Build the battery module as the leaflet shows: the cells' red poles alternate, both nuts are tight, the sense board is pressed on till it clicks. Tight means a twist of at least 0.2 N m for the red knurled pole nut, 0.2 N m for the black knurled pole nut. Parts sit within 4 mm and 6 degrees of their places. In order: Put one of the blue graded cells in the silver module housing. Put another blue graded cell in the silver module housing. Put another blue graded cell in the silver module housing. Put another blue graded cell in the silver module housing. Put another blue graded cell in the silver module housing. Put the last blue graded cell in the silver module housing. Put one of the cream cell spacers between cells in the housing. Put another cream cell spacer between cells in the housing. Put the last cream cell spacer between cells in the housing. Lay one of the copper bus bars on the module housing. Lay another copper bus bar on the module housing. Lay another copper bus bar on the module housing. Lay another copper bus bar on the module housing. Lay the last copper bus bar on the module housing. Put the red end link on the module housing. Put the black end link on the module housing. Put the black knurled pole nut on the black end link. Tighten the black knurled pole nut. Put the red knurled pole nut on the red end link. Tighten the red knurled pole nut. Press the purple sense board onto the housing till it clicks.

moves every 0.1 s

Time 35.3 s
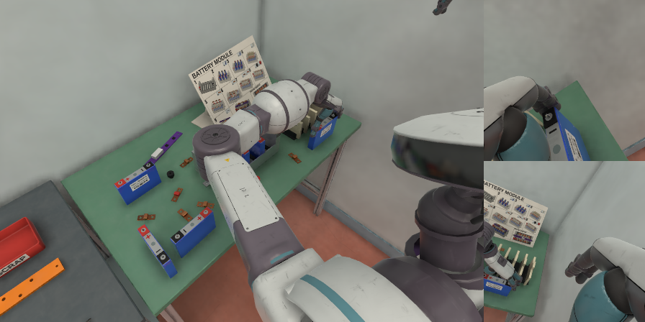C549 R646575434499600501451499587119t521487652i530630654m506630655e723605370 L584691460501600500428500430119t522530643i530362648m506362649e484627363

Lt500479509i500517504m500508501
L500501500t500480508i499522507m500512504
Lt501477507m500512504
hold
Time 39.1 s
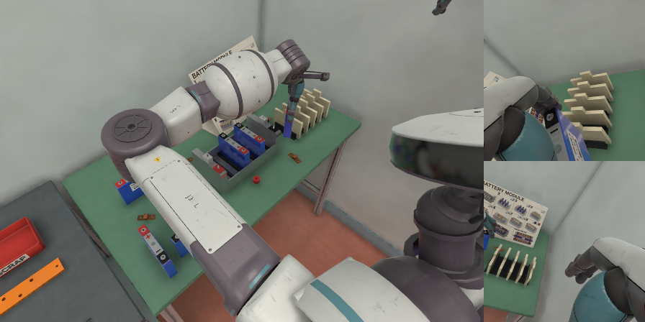C549 R646575434499600501451499587119t521487652i530630654m506630655e723605370 L541650442501600501483501401119t521528644i531363650m507364651e449598341

L453492481500481501500e475491474
L453495480499481501500e477493475
L453494481499481501500e479491475
L453492481499480501500t499484504i498526506m499511501e481489475
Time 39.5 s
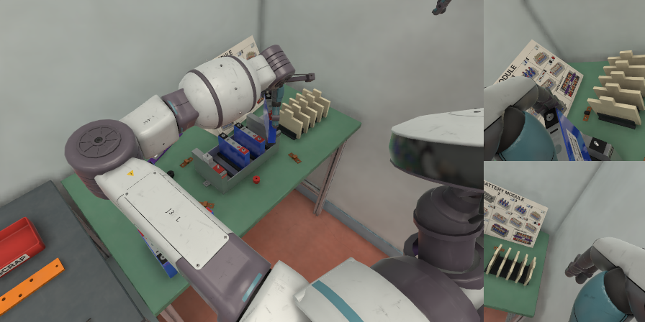C549 R646575434499600501451499587119t521487652i530630654m506630655e723605370 L521649434501600501511501401119t521528644i531363650m507364651e439595330

L453492481499480501500e482493476
L454493481499481501500e483494476
L454494481499481501500e484494476
L453493482500480501500e485494476
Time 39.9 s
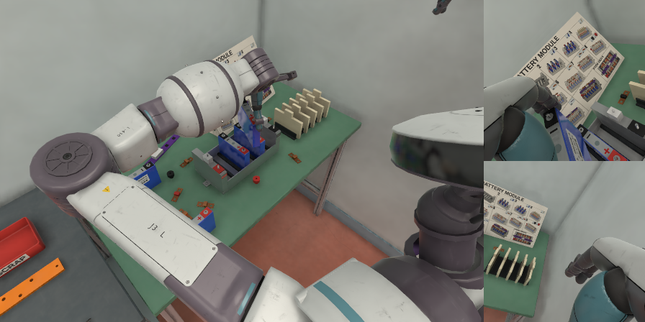C549 R646575434499600501451499587119t521487652i530630654m506630655e723605370 L502647426501600502538501408119t523527645i530363649m506363651e431593319

L453499481499480501500e486497477
L454506481499481501500e486501477
L456515482499482501500e488505480
L461528484499484501500e489513483
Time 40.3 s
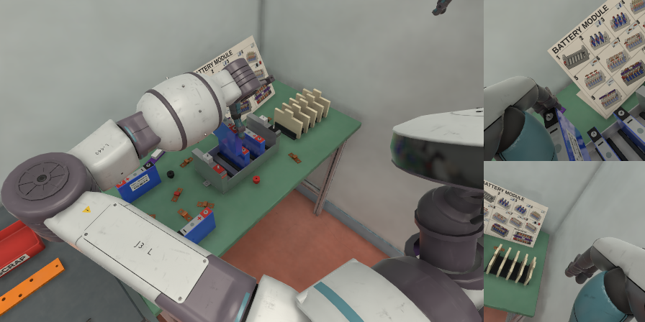C549 R646576434499600500451499587119t521487652i530630654m506630655e723605370 L483652419500600502562501421119t523527645i530363649m506363651e425594309

L470536488499487501500e493516490
L480539492499491501500e495518494
L490539495e498519499
L495530499500498501500t496486504i499528507m501512502e499514500
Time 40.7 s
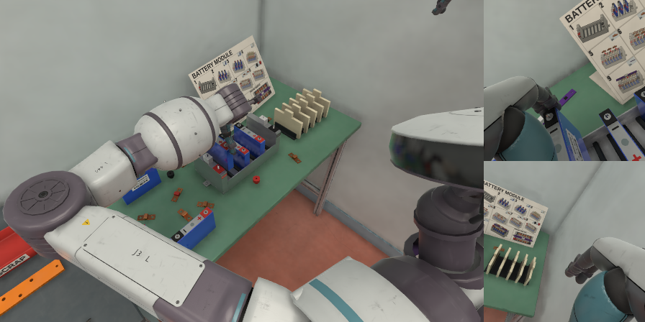C549 R646575434499600501451499587119t521487652i530630654m506630655e723605370 L476668416499600501570501428119t523527645i530362649m506363651e422602306

L499522499e501510503
L500513499e501506502
L501504499e500502500
Le500499500
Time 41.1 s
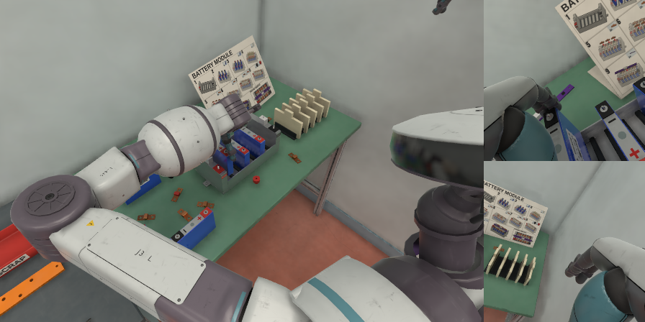C549 R646575434499600501451499587119t521487652i530630654m506630655e723605370 L475674416499600501570502429119t522527645i530363649m506364651e422605306

hold
hold
hold
L501502500499500500500
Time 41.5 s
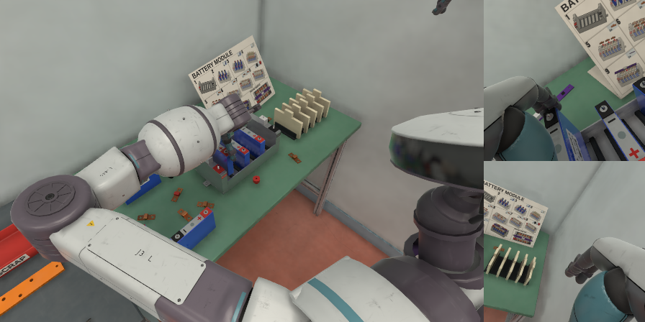C549 R646575434499600501451499587119t521487652i530630654m506630655e723605370 L476674416499600501570502429119t522527645i530363649m506364651e422605306

L501508500
L501515500
L501519500e501509502
L501520499e501509502
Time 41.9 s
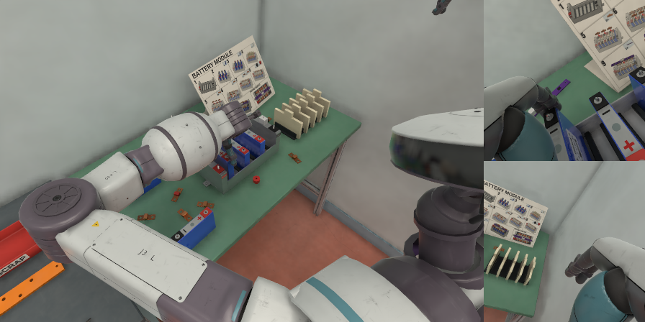C549 R646575434499600501451499587119t521487652i530630654m506630655e723605370 L476682416499600500570501429119t522527645i530363649m506364651e423608307

L501516499e502507503
L501512499e502506503
L501508500e500504500
L500503500e500503500
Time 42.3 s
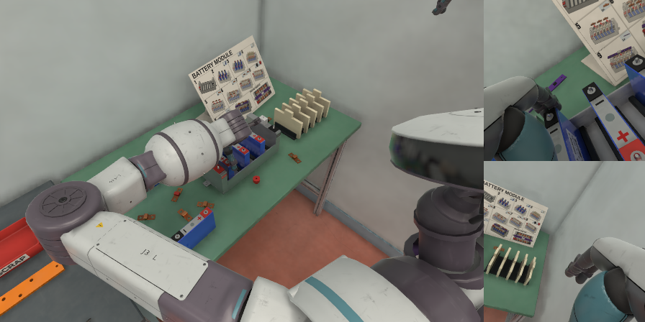C549 R646575434499600501451499587119t521487652i530630654m506630655e723605370 L476687416499600500570501429119t522527645i530363649m506364651e423612308

hold
hold
L500497499
hold
hold
L501498500
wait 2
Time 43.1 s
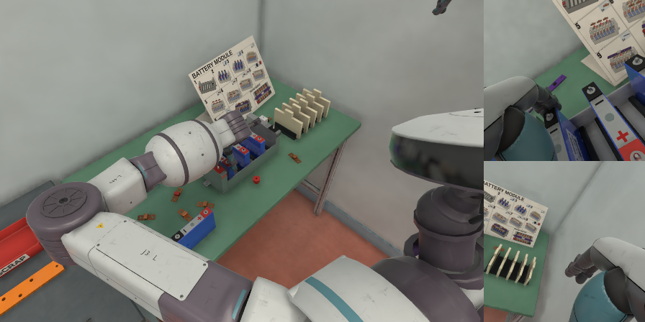C549 R646575434499600501451499587119t521487652i530630654m506630655e723605370 L476687416499600501570501429119t522527645i530363649m506363651e423612308

hold
L500500499t501492503i499514504m500506501
Lt501500500i500500501m500500501
Lt500501500i500499500m500499500
L500500500t499501499i500501500m500500499
Lt498501499i500502500m500500499
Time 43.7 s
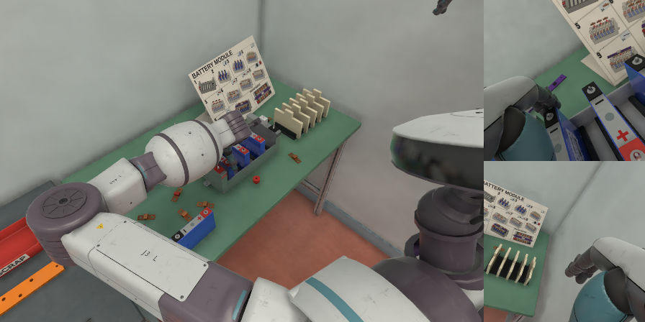C549 R646575434499600501451499587119t521487652i530630654m506630655e723605370 L476687416499600500570501429119t523529644i531359648m506361650e423612308

Lt497501499m500500499
Lt500504497i500496497m500495496
Lt498507495i499490492m500493493
Lt498508492i499488489m500488490
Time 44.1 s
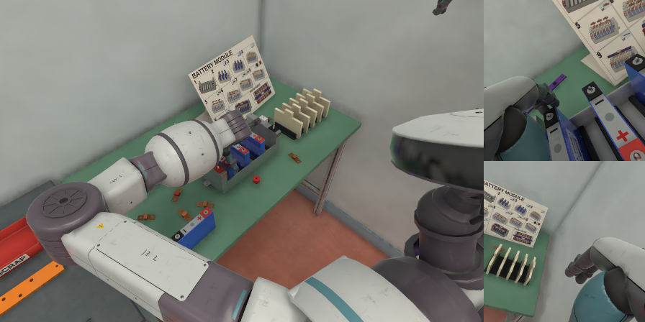C549 R646575434499600501451499587119t521487652i530630654m506630655e723605370 L476687416499600500570501429119t521536639i530353642m506355645e423612308

Lt500503498i500493494m499492494
Li500498498
L500499500i500499500m500498499
L500490499
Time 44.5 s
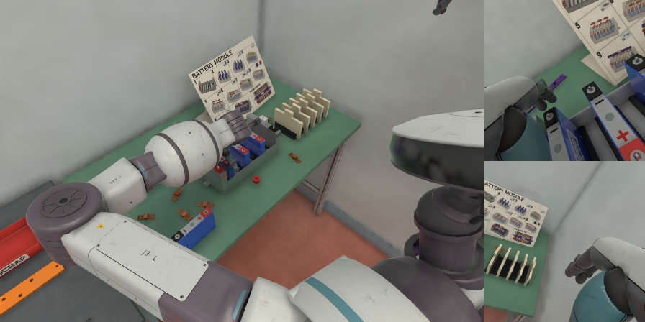C549 R646575434499600501451499587119t521487652i530630654m506630655e723605370 L476687416499600500570501429119t522537638i530348638m506348640e423612308

L499480498m500499499e499487498
L493477485i500501500
L485483469i500501500
L478491456e480495453
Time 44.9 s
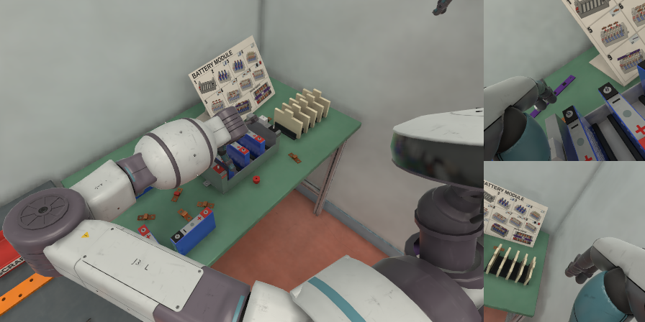C549 R646576434499600500451499587119t521487652i530630654m506630655e723605370 L472679408499600501570501429119t522537638i530349638m506348639e420608301

L476497452500501499500e481496448
L475500451e483498445
L476501451499501500500e485500443
L476500451499501500500e488500441
